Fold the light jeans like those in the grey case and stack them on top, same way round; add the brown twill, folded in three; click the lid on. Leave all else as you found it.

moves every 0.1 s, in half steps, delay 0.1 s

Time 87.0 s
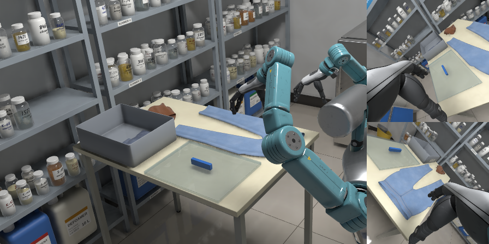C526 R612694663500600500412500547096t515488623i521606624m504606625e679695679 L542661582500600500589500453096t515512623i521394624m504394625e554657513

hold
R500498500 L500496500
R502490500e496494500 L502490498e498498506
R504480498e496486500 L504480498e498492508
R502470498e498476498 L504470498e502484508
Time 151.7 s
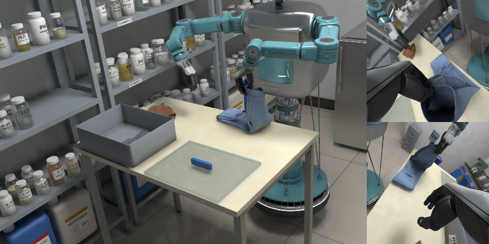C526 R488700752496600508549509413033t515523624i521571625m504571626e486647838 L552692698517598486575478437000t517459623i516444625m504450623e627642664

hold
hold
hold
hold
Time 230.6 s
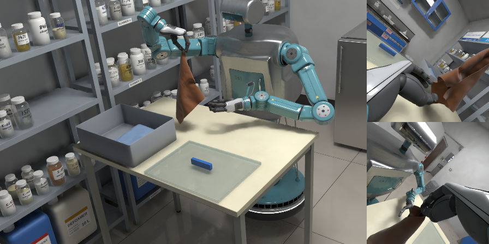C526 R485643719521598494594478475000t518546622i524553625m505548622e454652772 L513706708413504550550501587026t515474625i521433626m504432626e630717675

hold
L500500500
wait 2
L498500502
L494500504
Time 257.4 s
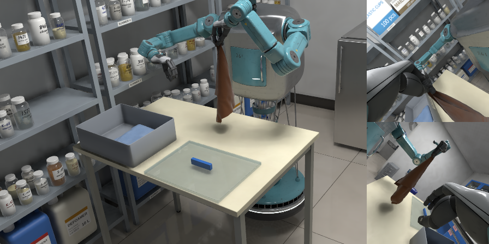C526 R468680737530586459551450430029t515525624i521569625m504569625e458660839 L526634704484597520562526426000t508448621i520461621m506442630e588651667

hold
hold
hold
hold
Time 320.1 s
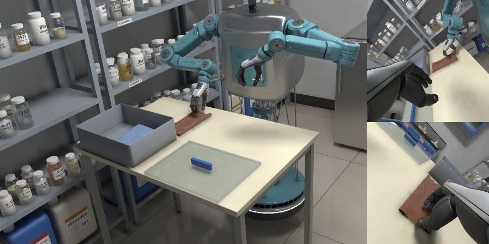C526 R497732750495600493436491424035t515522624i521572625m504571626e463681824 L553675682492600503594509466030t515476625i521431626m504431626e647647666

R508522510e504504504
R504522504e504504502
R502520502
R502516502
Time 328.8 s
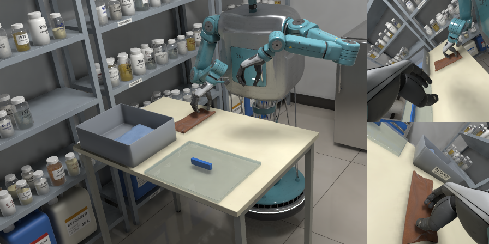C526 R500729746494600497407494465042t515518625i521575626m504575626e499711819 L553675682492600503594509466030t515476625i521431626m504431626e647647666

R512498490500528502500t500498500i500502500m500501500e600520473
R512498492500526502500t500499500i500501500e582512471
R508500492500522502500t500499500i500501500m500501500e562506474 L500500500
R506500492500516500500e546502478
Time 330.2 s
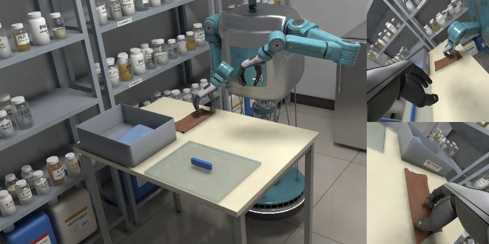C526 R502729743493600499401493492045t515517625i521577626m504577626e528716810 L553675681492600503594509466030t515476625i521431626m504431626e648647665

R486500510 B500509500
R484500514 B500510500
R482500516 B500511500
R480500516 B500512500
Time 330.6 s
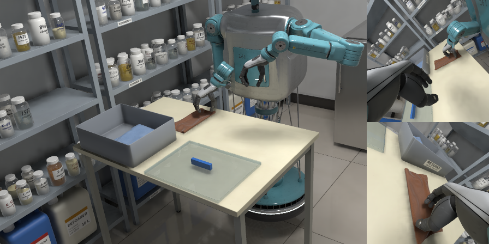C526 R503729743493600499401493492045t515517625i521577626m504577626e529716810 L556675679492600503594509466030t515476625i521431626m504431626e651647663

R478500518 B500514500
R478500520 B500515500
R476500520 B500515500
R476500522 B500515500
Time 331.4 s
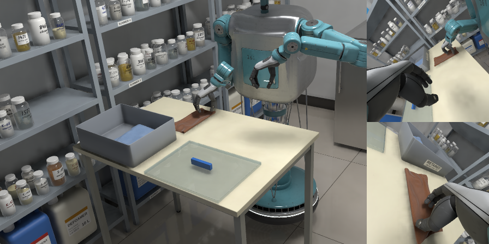C526 R503729743493600500401493492045t515517625i521577626m504577626e534715811 L567675670492600503594509466030t515476625i521431626m504431626e662647654

R476500520 B500515500
R478500520 B500514500
R480500518 B500513500
R482500516 B500511500
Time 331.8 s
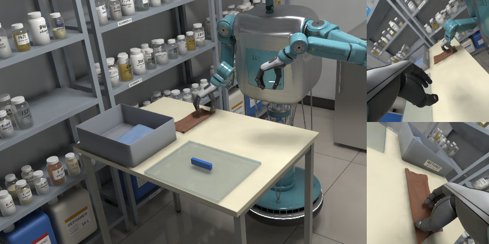C526 R503729743493600499401493492045t515517625i521577626m504577626e537715811 L571675666492600503594509466030t515476625i521431626m504431626e666647651

R484500514 B500510500
R486500512 B500509500
R488500510 B500507500
R492500506 B500505500
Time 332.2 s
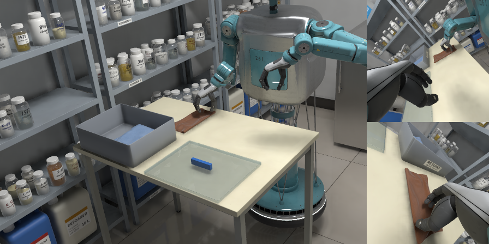C526 R503729743493600500401493492045t515517625i521577626m504577626e539714811 L575675663492600503594509466030t515476625i521431626m504431626e670647647

R494500504 B500504500
hold
R500500502
hold
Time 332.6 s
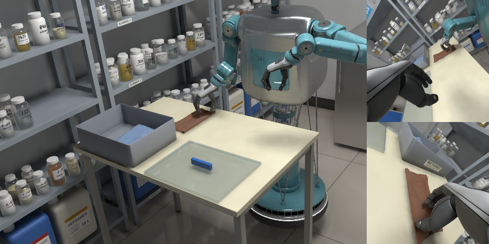C526 R503729743493600500401493492045t515517625i521577626m504577626e540713811 L576675662492600503594509466030t515476625i521431626m504431626e671647646

hold
R500500498
hold
hold
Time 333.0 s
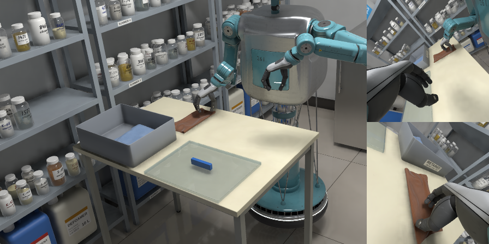C526 R503729743493600500401493492045t515517625i521577626m504577626e540713811 L576675662492600503594509466030t515476625i521431626m504431626e671647646

hold
Ri500501500m500501500e508502498
R502500502500500498500t500499500
R506500506500502494500e524504496
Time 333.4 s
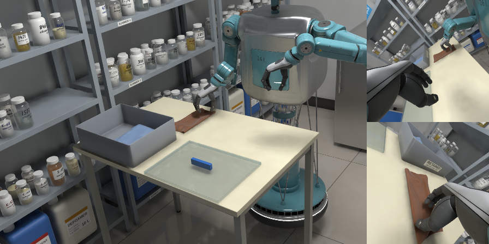C526 R503729743494600499401494492045t515517625i521577626m504578626e541714811 L576675662492600503594509466030t515476625i521431626m504431626e671647646

R508500510500504492500t500498500i500501500m500501500e528504494
R510500512500504492500e524502496
R514502514502504490500i500502500m500501500e516500500
R516506516500508488500e516500502
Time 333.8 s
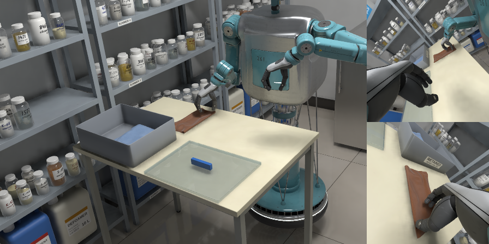C526 R505729745499600500400499494048t515515625i521578626m504578626e545714810 L576675662492600503594509466030t515476625i521431626m504431626e671647646

R518510518500510490500
R514520514500512496500
R508528506500510504500
R504530502502508508500
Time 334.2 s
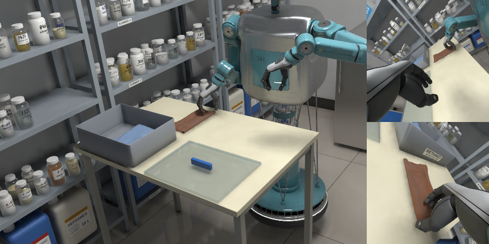C526 R508732748504600500400504501049t515515625i522579626m504579626e549714811 L576675662492600503594509466030t515476625i521431626m504431626e671647646

R504526500502504510500
R504518498500500510500
R502510500500500510500
R500508500500500506500m500501500
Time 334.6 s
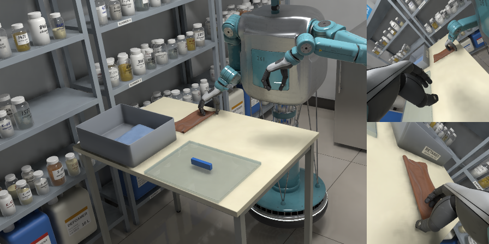C526 R509736748497600500400497504049t515515625i521579626m504579625e552713814 L576675662492600503594509466030t515476625i521431626m504431626e671647646

Rt500499500
hold
Rt501502500i500498500m500498500
Rt501504500i500497500
R498508500t501510499i499494499m500497499
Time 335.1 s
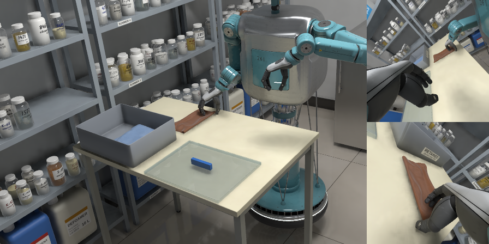C526 R509736748496600500400496504049t514515624i521579626m504578625e552713815 L576675662492600503594509466030t515476625i521431626m504431626e671647646

R496508502502500504500t502519497i499489498m500494499
R494508502t502521496i499489498m500494498
R492508502t502525494i500485497m500491498
Rt501519494i500487497m500491498
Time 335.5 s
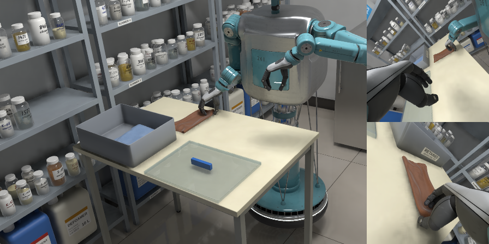C526 R508737748495600500400495504028t516528622i521569624m504573624e552713815 L576675662492600503594509466030t515476625i521431626m504431626e671647646

R496504500500500502500t501510497i500491498
R494502500t500502501i500496500m500495501
R494502500500500502500t500497502i500499501
R494502500t500497502i500500501
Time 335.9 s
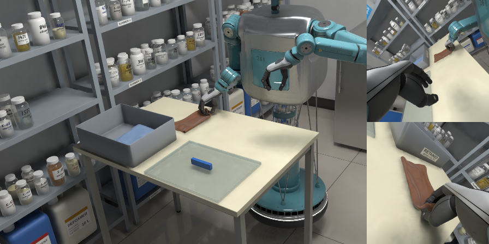C526 R507737748493600500400493504003t517543619i521559622m504565623e551713815 L576675662492600503594509466030t515476625i521431626m504431626e671647646

R494502500500500502500t500497502m500499501
R494502500500500502500i500501501m500499501
R494502502500500502500
R494504502500500504500t500502500i500499500m500499500
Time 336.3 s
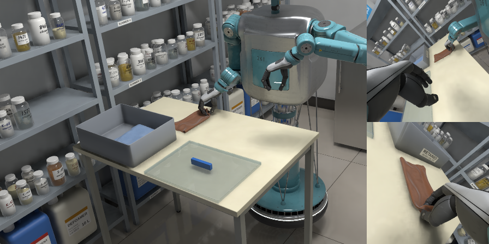C526 R506737748491600500400491504005t516540621i521558623m504561624e551713815 L576675662492600503594509466030t515476625i521431626m504431626e671647646

R494504500t500506499i500496500m500497500
R494504500502500504500t500509497i500494498m500496499
R494504500502498506500t502517493i500488496m501493498
R494504500500498506500t502519492i499487495m501493498
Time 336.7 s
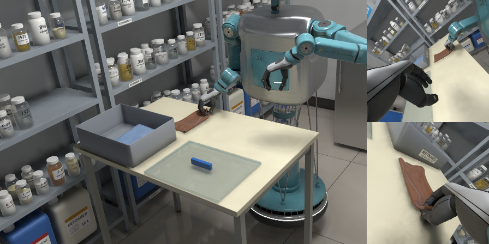C526 R505737748489599500401489504001t516542621i521556623m504559623e551713816 L576675662492600503594509466030t515476625i521431626m504431626e671647646

R494504502500500506500i499487495
R496504502500500506500t502519491i499486494m500494498
R498504500502500504500t502520491i500485494m500493498
R498504500i500484494
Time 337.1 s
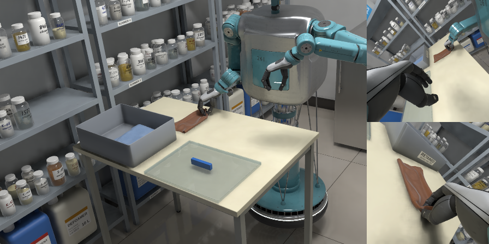C526 R504737748484599500401484503000t516543622i520557624m505557623e551712817 L576675662492600503594509466030t515476625i521431626m504431626e671647646

hold
R498504500500500500500t502521490m500493497
Ri498483493m500492497
Rt502522490
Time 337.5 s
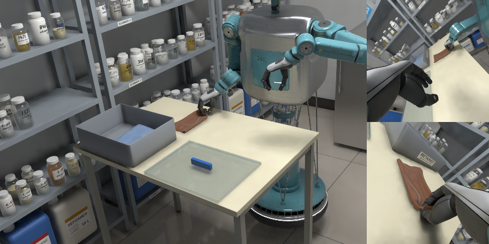C526 R503737748483599501401483503000t517542622i522556624m504556624e550712817 L576675662492600503594509466030t515476625i521431626m504431626e671647646

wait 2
Rt502523489
Ri498482492m500492496
R498502500
R496496500500498496500
R496488498500494494500i495483493
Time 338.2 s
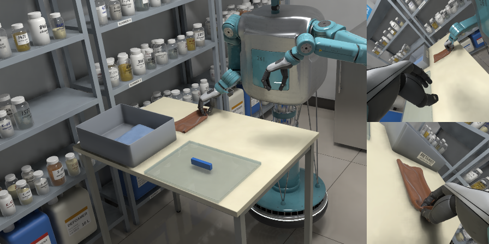C526 R503736748483599501401483503000t517543622i526555624m503554624e550712816 L576675662492600503594509466030t515476625i521431626m504431626e671647646

R494480496500492494500e480500496
R492472494500492494500e476502492
R488468492500490494500t503523489e482504484
R486466490500488494500i495483492e498508476
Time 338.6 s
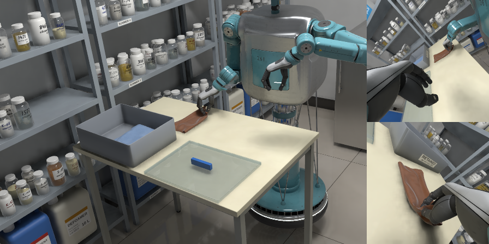C526 R502732747488599500401488498000t516543622i525555625m503552623e546713815 L576675662492600503594509466030t515476625i521431626m504431626e671647646

R486466488502486494500e496508470
R486466486506486496500m501494497e480508466
R484468486508486498500
R484472486508488498500
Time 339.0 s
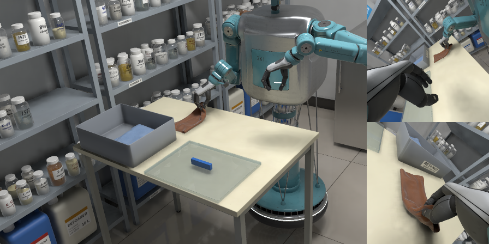C526 R499725745491600502401492488000t515544622i519556625m503553623e543714808 L576675662492600503594509466030t515476625i521431626m504431626e671647646

R486478488506490498500
R488484490506492500500
R492488494506494500500
R496492496504496500500
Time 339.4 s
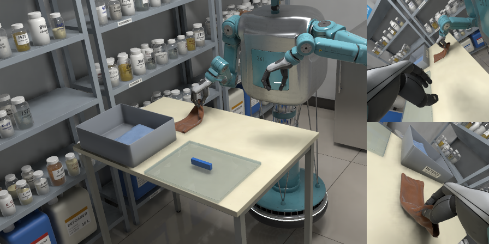C526 R497721743492600505402493481000t515544622i519556625m503553623e539715804 L576675662492600503594509466030t515476625i521431626m504431626e671647646

R498496498
hold
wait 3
R498500498
R496498498502498500500
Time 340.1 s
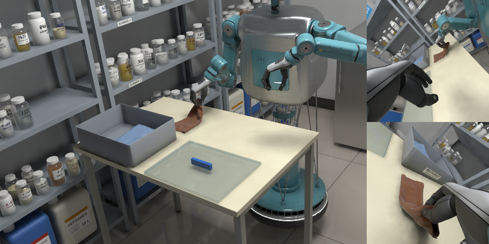C526 R496720742492599507402493479000t515544622i519556625m503553623e537715802 L576675662492600503594509466030t515476625i521431626m504431626e671647646

R494494496502496502500
R494490492504494502500
R490486490504492502500
R488484488506490502500e490500476
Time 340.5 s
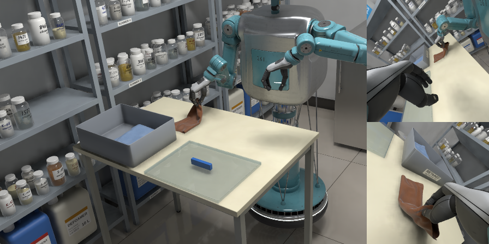C526 R495718741490599508403493477000t515544622i519556625m503553623e535715801 L576675662492600503594509466030t515476625i521431626m504431626e671647646

R484480486508488502500e494502466
R482474484510486504500e484498464
R480468480510484506500e472494464
R478464478510482506500e476494458
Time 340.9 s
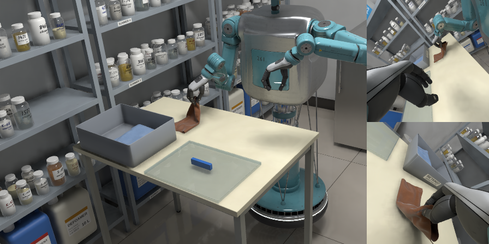C526 R492714738488598513406492468000t515544622i519556625m503553623e533715795 L576675662492600503594509466030t515476625i521431626m504431626e671647646

R474460476510480506500e488494448
R474456476512480508500e492494442
R474452476512480510500e492490442
R476450476510482512500e490488444
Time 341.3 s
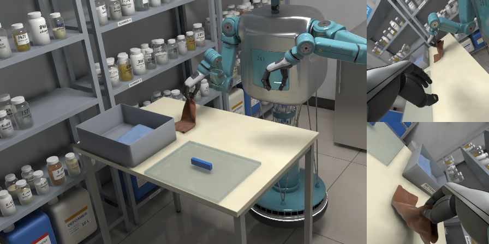C526 R486706734480596519411491455000t515544622i519556625m503553623e529713784 L576675662492600503594509466030t515476625i521431626m504431626e671647646

R476450478508484512500e486486450
R478450480508484512500e484484454
R478448480508484512500e482482458
R480446482506486514500e480480462
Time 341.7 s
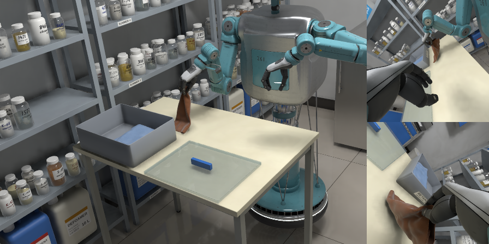C526 R481695729470593522419487443000t515544622i518556625m503553623e527710773 L576675662492600503594509466030t515476625i521431626m504431626e671647646

R480446482504486514500i501481492e476478464
R480446482504488512500e476478466
R480448482502490512500e474476468
R480446484502490512500e474474470
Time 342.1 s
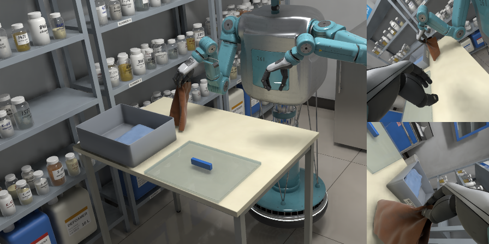C526 R476683725459589522426482435000t515544622i519555625m503553623e522706765 L576675662492600503594509466030t515476625i521431626m504431626e671647646

R480446484502492512500e474472470
R482446484500492512500e476470470
R484446486498492510500e478472472
R482444488498494510500e478468472
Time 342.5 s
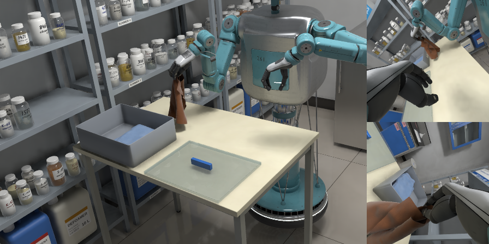C526 R472672722450584520432477430000t515544622i519555625m503552623e517700758 L576675662492600503594509466030t515476625i521431626m504431626e671647646

R482444488498496510500
R482446486498496512500
R480448482498496512500
R476450480496496510500
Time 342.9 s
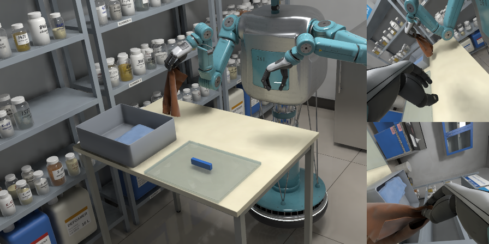C526 R468660719444581517437471428000t515544622i519555625m503552623e512693753 L576675662492600503594509466030t515476625i521431626m504431626e671647646

R470458474494498510500
R464466470492500510500
R460472464494500510500
R460476462494500508500e480480498
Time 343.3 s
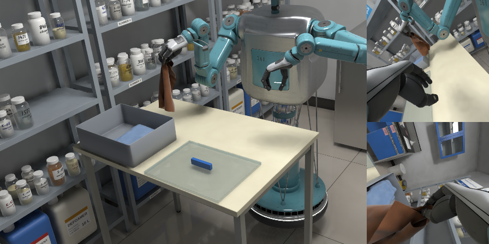C526 R462651713438577513440464429000t515544622i519555625m503552623e508687749 L576675662492600503594509466030t515476625i521431626m504431626e671647646

R462482462494500506500e478482502
R462486466494500506500e476482508
R466488468494500506500e474482512
R470492470494500506500e470484516
